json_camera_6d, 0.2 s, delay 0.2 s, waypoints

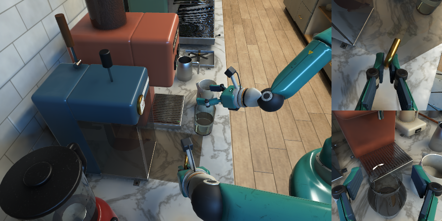R 147 -59 823, -71 -12 70, 63 -57 53, 80. L 56 172 637, -12 3 99, 98 -18 12, 8. Camera 1639, -4 -71 -71
{"right": {"position": [0.147, -0.059, 0.823], "rotation": [-0.334, -0.814, -0.476, 0.625, -0.569, 0.534], "gripper": 0.080}, "left": {"position": [0.056, 0.172, 0.637], "rotation": [-0.183, -0.983, 0.008, 0.976, -0.180, 0.119], "gripper": 0.008}}

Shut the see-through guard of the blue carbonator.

{"right": {"position": [0.156, -0.095, 0.790], "rotation": [-0.473, -0.807, -0.353, 0.594, -0.588, 0.549], "gripper": 0.080}, "left": {"position": [0.067, 0.131, 0.677], "rotation": [-0.360, -0.933, -0.026, 0.890, -0.351, 0.292], "gripper": 0.000}}
